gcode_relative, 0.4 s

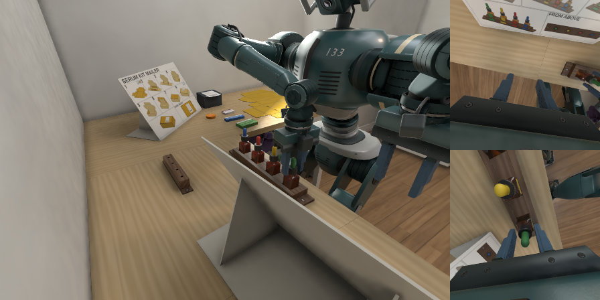R 297 123 87, 0 0 -100, -99 14 0, 38. L 292 362 193, 1 0 -100, 0 -100 0, 47. Base. Camera 708 501 454, -41 -77 -49, -87 49 -4

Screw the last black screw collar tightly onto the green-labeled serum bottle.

T1 G91 G1 X-0.5 Y-4.0 Z57.6 A0.1 B-0.1 C3.1 S49.6
